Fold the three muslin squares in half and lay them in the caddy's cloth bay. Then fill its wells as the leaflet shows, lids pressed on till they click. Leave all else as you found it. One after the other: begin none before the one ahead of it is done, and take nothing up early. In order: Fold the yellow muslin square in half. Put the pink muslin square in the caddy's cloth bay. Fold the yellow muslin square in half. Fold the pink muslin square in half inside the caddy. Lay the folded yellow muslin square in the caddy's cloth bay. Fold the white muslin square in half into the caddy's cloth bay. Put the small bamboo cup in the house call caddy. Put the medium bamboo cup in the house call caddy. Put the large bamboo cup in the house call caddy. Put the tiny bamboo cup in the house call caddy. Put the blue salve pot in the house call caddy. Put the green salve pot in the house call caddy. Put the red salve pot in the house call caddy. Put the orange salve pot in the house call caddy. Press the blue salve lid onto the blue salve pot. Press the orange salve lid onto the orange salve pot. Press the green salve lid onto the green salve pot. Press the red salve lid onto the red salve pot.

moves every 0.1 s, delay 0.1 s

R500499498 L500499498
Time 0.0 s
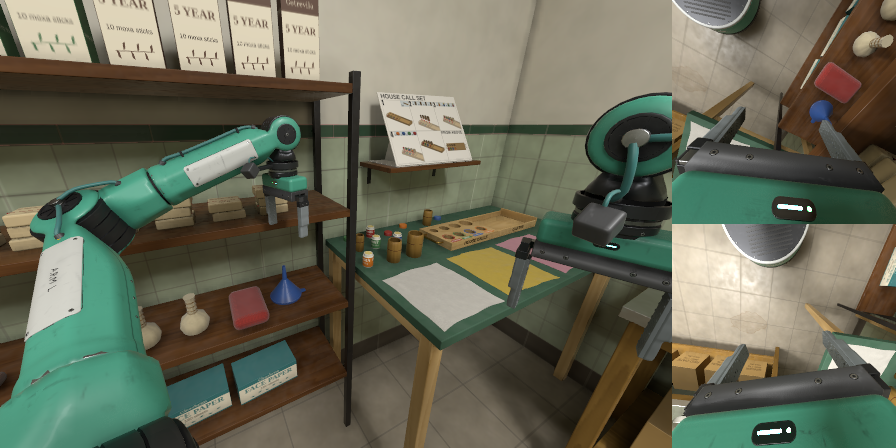C521 R573558314500600500427500568110e622515235 L472559396501600500427500568110e400539347 E543521

E490503
E465511
E431523
E399533
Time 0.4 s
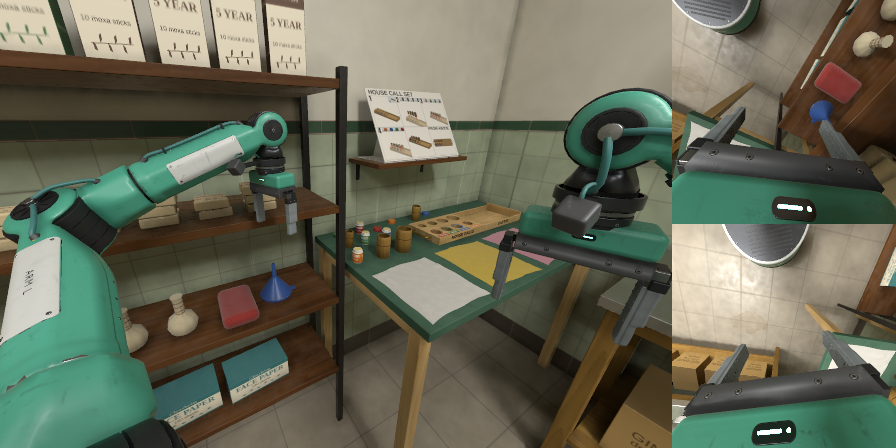C522 R567557319500600500422500562110e621514243 L460559393501600500422500562110e391538340 E539522

E379540
E377541
E393535
E426525
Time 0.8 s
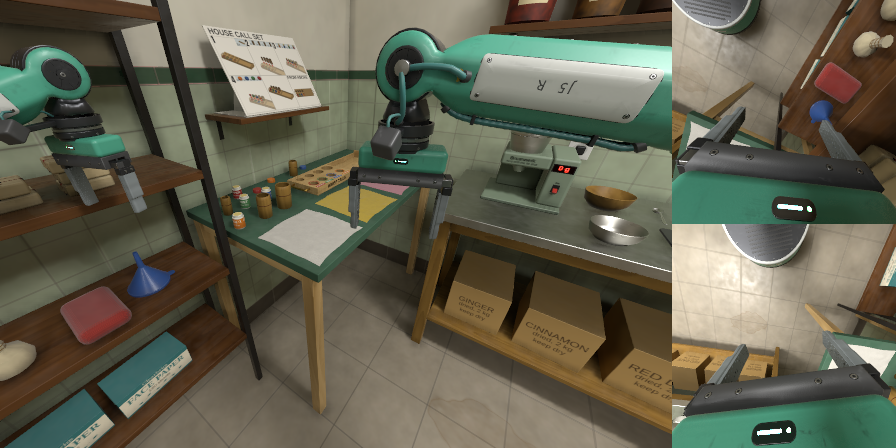C531 R517553339500600500402500519110e600511298 L387555355500600501402500519110e352534276 E511531

hold
hold
hold
hold
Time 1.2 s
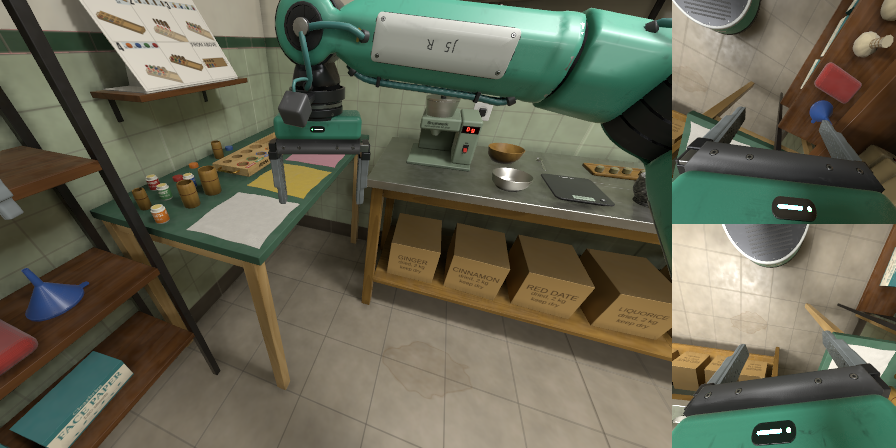C535 R495552340500600500400500499110e585510316 L365554331500600501400500500110e346533246 E500535

hold
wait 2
E490500
E466500
E432500
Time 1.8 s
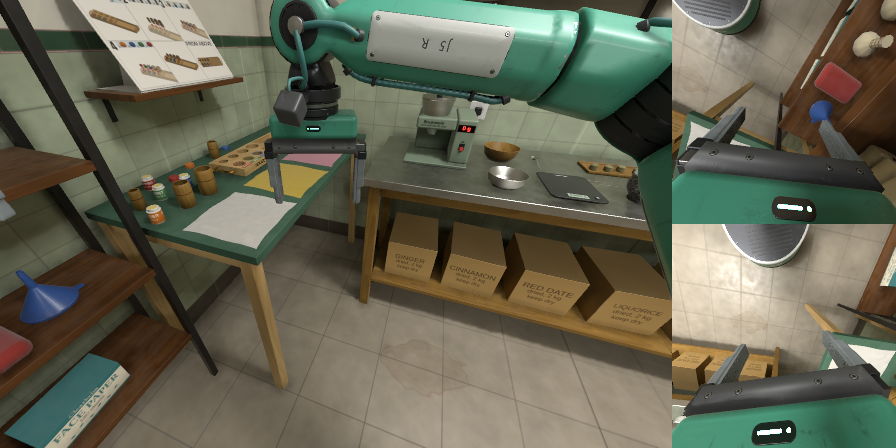C535 R493552340500600500400500497110e583510317 L363554328500600501400500497110e345533243 E499535

E399500
E375500
E367500
E375500
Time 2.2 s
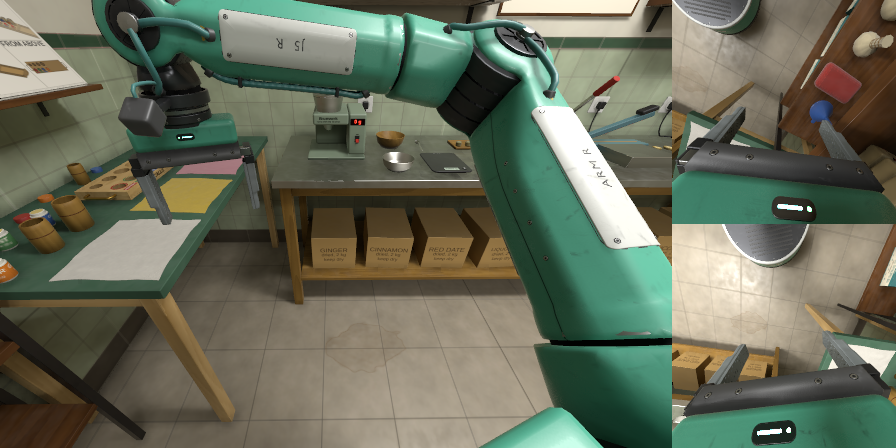C535 R449552327500600500410500457110e541510342 L335554264500600501410500457110e353533179 E475535

E398500
E433500
hold
hold
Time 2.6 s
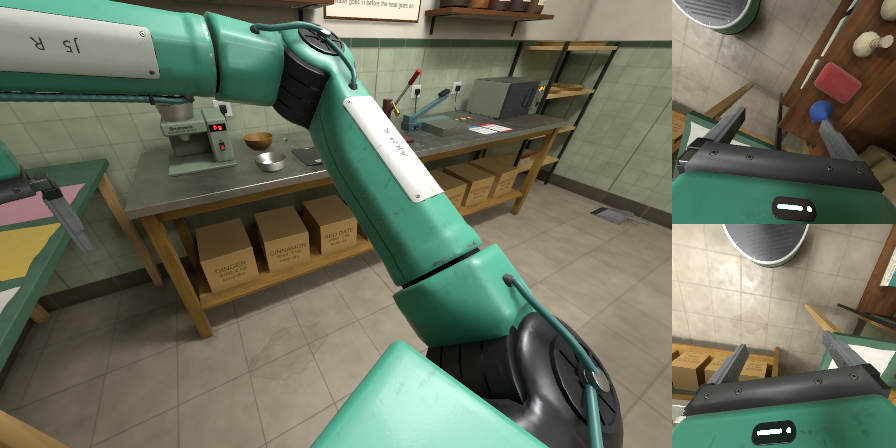C535 R414552297500600500434500425110e492510348 L335554193500600501434500425110e385533123 E452535

hold
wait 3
E501500
E514508
E540526
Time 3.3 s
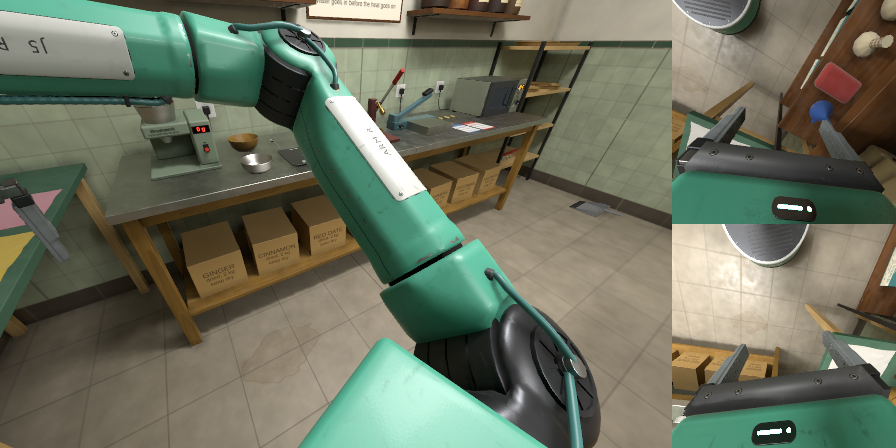C535 R412552295500600500437500423110e488510348 L336554189500600501436500423110e389533120 E450535

E574550
E606572
E627586
E634590
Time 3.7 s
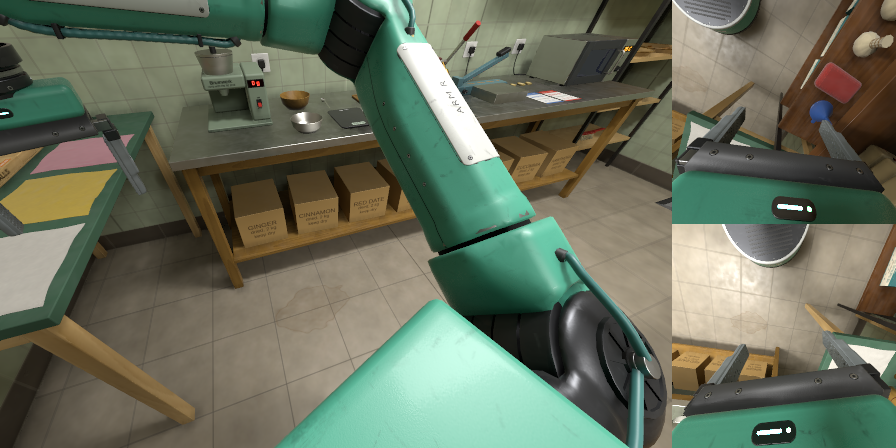C544 R431549316500600500420500440110e517506349 L331550232500600501420500440110e365530152 E464544

E623583
E596565
E560541
hold
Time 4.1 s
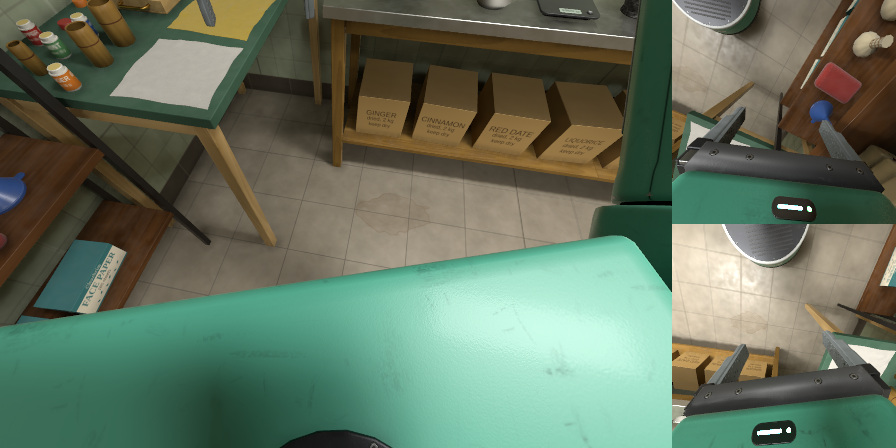C565 R483543345500600500401500489110e575500331 L355544322500600501401500489110e344524236 E494565

hold
hold
hold
hold
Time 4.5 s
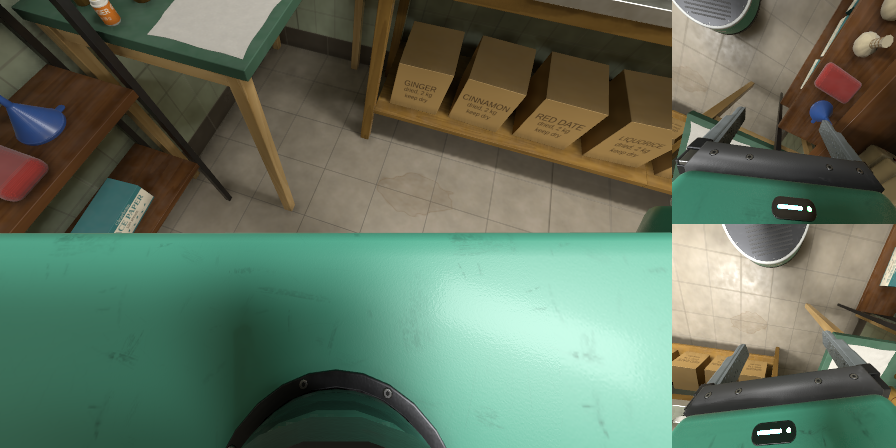C569 R495542348500600500400500499110e584499324 L365543338500600501400500499110e345523254 E500569

hold
L510498497500507500460
L519499496500515500460e499506506
L523499495500518500460e499507508
L523499495500518500460e499507507
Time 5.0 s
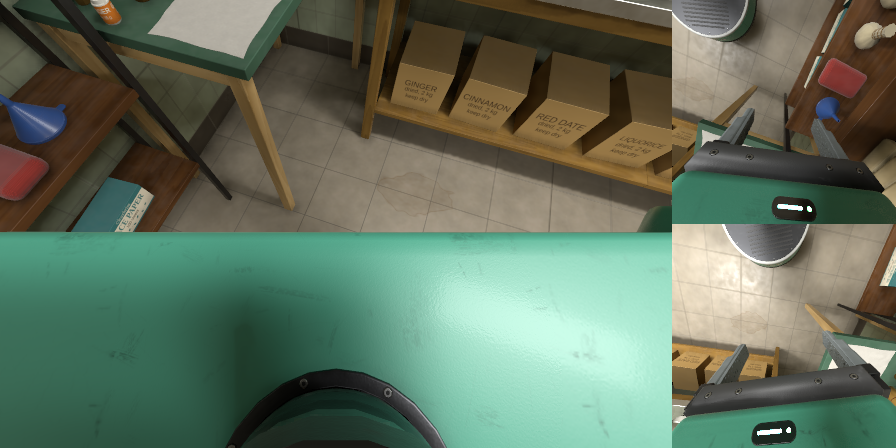C569 R495542348500600500400500499110e584499324 L369543337500600501401500513074e345523255 E500569

L523498494500518500500e500504507
L523499494500518500500e501502507
L523499494500518500500e501500506
L522499495500518500500
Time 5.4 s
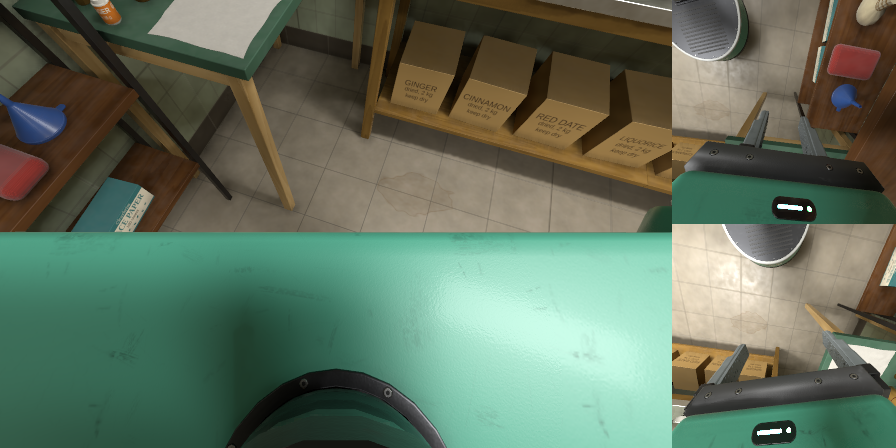C569 R495542348500600500400500499110e584499324 L379543336500600501408500538044e345526257 E500569

L522499495500518500500
L523499495500517500500
L523499494500517500500
L523499494500518500500
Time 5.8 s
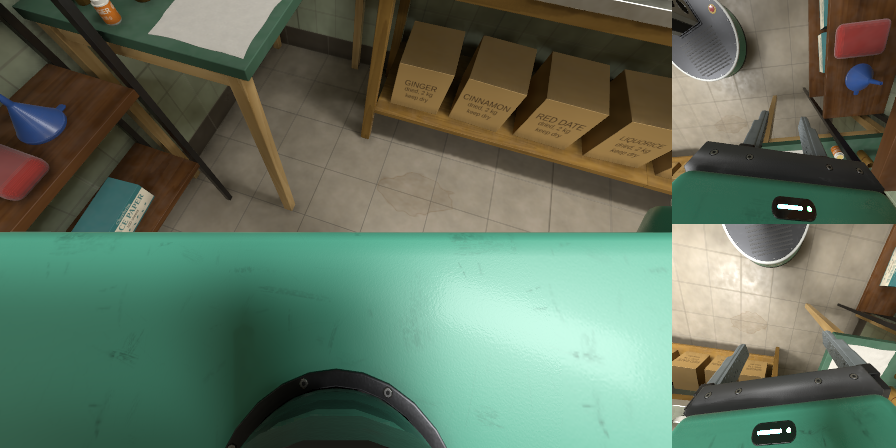C569 R495542348500600500400500499110e584499324 L388543334500600501420499561044e346525259 E500569

L523499494500518499500
L522498495500518499500e504491505
L522499495500518500500
L523499495500518500500
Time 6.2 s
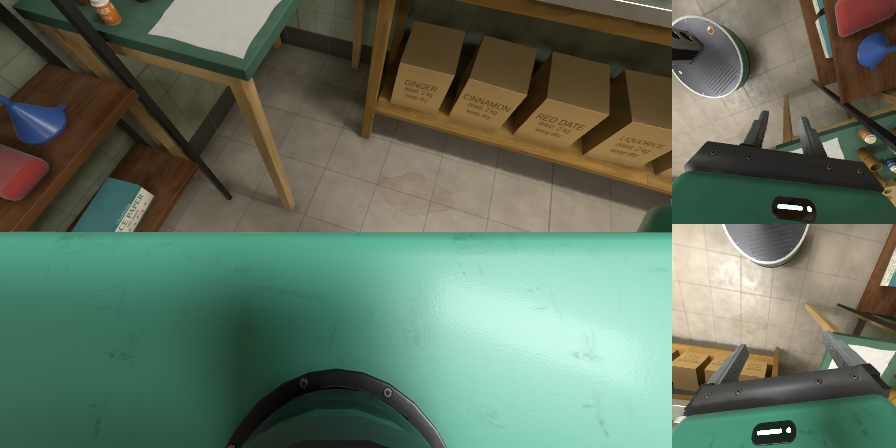C569 R495542348500600500400500499110e584499324 L397543332500600501439500579044e347522261 E500569

L523499494500517500500
L522499494499517500500
L522499495500518500500
L523499495500518500500e506490507
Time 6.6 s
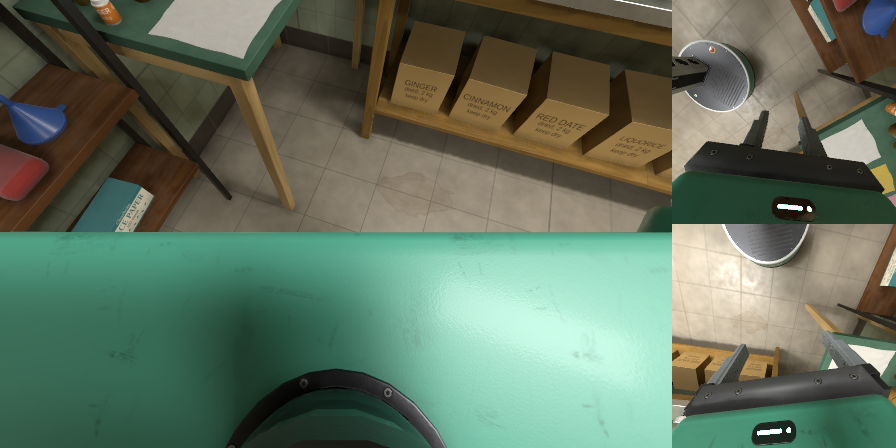C569 R495542348500600500400500499110e584499324 L406543330500600500461500592044e348519264 E500569

L523499494500518500500e507486505
R501499499 L522499494500517500500e507487506
L523498495500518499500e507489508
L521499495500517499500
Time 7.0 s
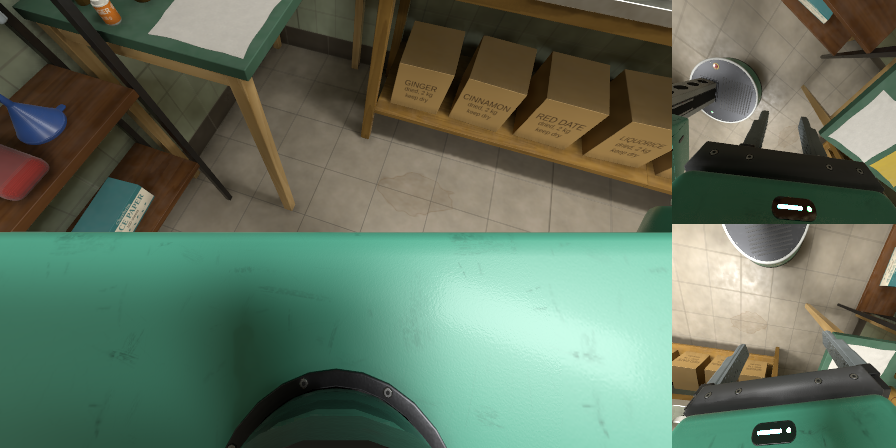C569 R495542348500600500400500499110e584499324 L415543329500600500487500599044e351514266 E500569

L514499497500510500500
L505499498500503500500
hold
L500499499500500500500
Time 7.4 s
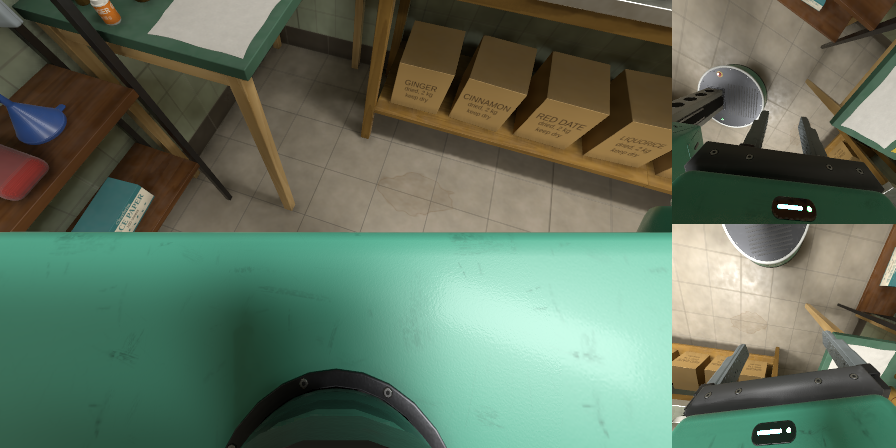C569 R494542348500600500400500499110e584499324 L420543328500600500500500600044e353512269 E500569

L501499499
R500500499500500501500
R498501498499502503500
R493502497497503505500
R489504496495505507500
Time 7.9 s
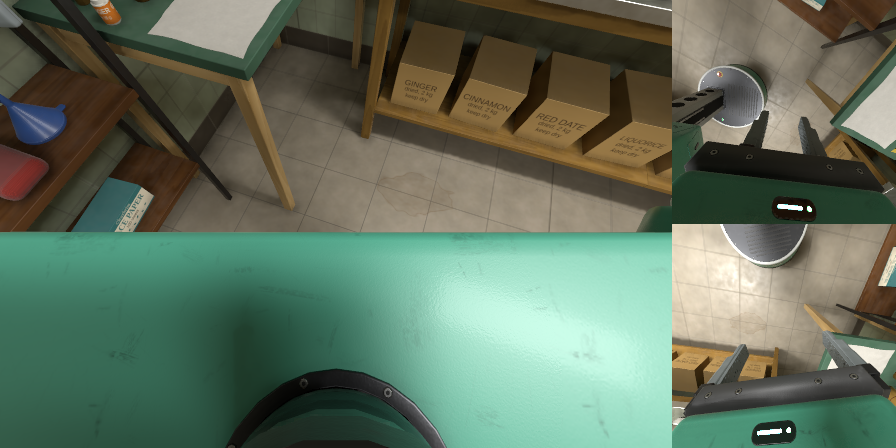C569 R494542348498600499400498500110e584500324 L420543328500600500500500600044e353512269 E500569

R485505494493507510500e501508505
R481504493491509512500e502509505
R478502492489511514500e503511505
R475499491488512516500e504513506
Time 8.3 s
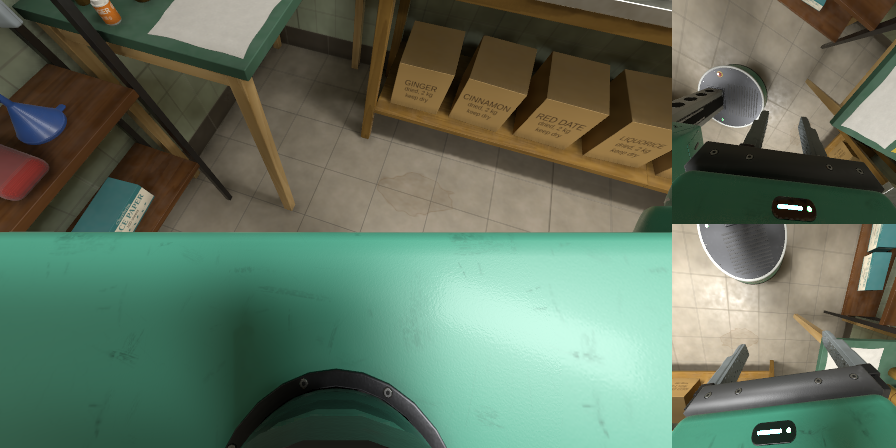C569 R487544346484598490402485510110e585503326 L420543328500600500500500600044e353512269 E500569

R474495491486513518500e507512505
R474489490485514519500e508510503
R475482489484515520500e509507501
R475474488483515521500e512503498
